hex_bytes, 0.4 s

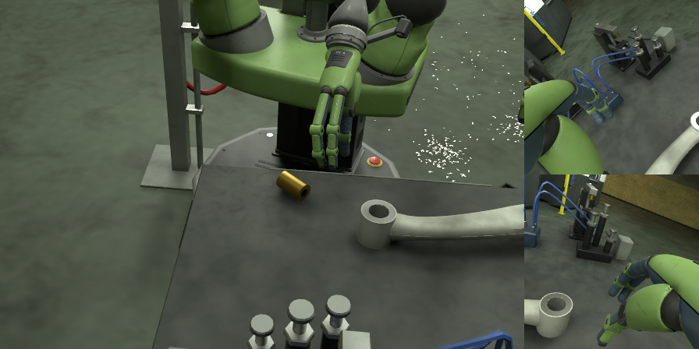R 144 567 790, 9 94 -31, -49 -23 -84, 51, tips 16 38 146, 23 104 144, 6 104 144. L 371 407 710, 0 100 0, 38 0 93, 118, tips 15 28 141, 23 -110 144, 6 -110 144. Camera 673, 2 62 78, 100 -3 0

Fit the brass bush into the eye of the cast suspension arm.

5FC78A7A4817AEE99591E8008008008008008008008008008007FF800800800800000800800800800800800800800800
